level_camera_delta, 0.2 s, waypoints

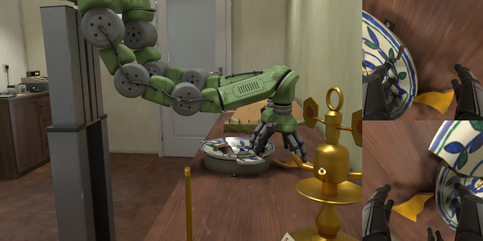R 316 339 1075, 1 99 11, -77 -6 63, 126, tips 19 -73 147, 18 73 146, -18 73 147, -18 -73 147. L 322 346 1205, -8 100 -2, 96 8 25, 126, tips 19 73 147, 18 -73 146, -18 -72 147, -18 73 146. Base. Camera 392, -1 19 98, 100 3 0

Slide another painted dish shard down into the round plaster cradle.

R500503500499500499499i500497502m500495502r500501500 L496504498500500499489t500500499i500506502m500501501r500500500 B500500500
